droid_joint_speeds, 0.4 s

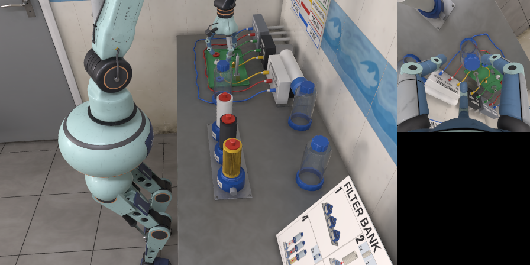R joints -32 14 108 -4 52 -70, 370 235 260, -1 0 -100, -25 97 0, 73, tips 0 -45 146, 39 23 146, -38 22 146. Torso joints 291. Base. Camera 248 -941 931, 1 74 -68, 100 -4 -3

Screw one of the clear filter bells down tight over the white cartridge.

[-0.13, 0.23, -0.10, -0.04, -0.13, -0.70, 0.48, 0.000, 0.000, 0.000, 0.000, 0.000, 0.000, 0.000, 0.000, 0.000, 0.000, 0.000, 0.000, 0.000]
